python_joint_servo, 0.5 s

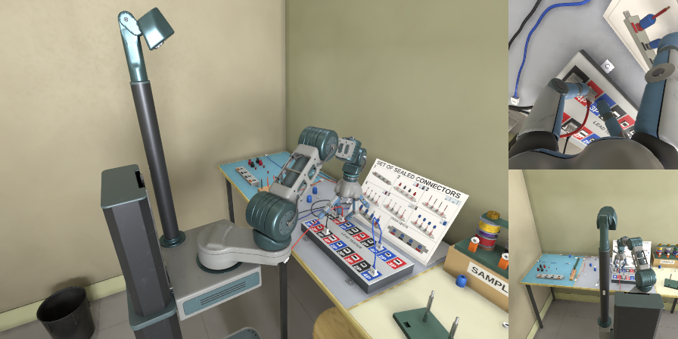R joints 38 -56 47 75 -4 63 114, 624 51 74, -8 1 -100, -4 -100 -1, 28, tips 0 -24 158, 124 0 138, 0 22 157, -126 0 136. Torso joints 592. Base. Camera -129 -678 731, 39 83 -40, 89 -45 -5
arm.servo_j([0.670, -0.980, 0.819, 1.302, -0.076, 1.093, 1.983])
arm.gripper.move(0.028)
arm.move_thumb(0.000, -0.024, 0.158)
arm.move_index(0.124, 0.000, 0.138)
arm.move_middle(0.000, 0.022, 0.157)
arm.move_ring(-0.126, 0.000, 0.136)
torso.move(0.592)
base.move(0.000, 0.000, 0.000)

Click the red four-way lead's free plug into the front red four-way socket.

arm.servo_j([0.673, -1.012, 0.731, 1.174, 0.121, 1.095, 1.830])
arm.gripper.move(0.026)
arm.move_thumb(0.000, -0.023, 0.158)
arm.move_middle(0.000, 0.023, 0.158)
arm.move_ring(-0.125, 0.000, 0.137)
